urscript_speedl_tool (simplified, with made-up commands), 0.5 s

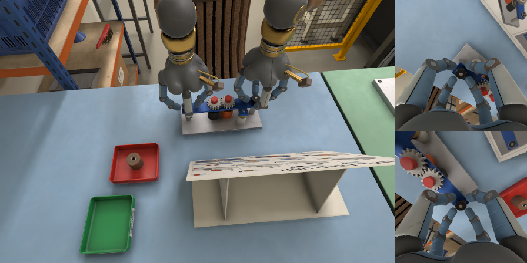R -50 530 426, 0 100 -1, -99 0 -15, 39, tips 0 -29 179, 29 0 179, 0 29 179, -30 0 179. L 169 529 447, 0 100 1, -2 1 -100, 38, tips 0 29 179, 29 1 179, 0 -29 179, -29 0 178. Base. Camera 630, -3 85 52, 100 3 0

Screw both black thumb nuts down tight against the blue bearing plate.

right: speedl(in_tool([-0.002, 0.001, 0.000, 0.00, -0.01, -2.01]), a=5)
right: rq_move(204)
right: set_thumb([0.000, 0.000, 0.000])
right: set_index([0.000, 0.000, 0.000])
right: set_middle([0.000, 0.000, 0.000])
right: set_ring([0.000, 0.000, 0.000])
left: speedl(in_tool([0.000, -0.001, 0.000, -0.01, -0.01, -2.01]), a=5)
left: rq_move(205)
left: set_thumb([0.000, 0.000, 0.000])
left: set_index([0.000, 0.000, 0.000])
left: set_middle([0.000, 0.000, 0.000])
left: set_ring([0.000, 0.000, 0.000])
set_base([0.000, 0.000, 0.000])
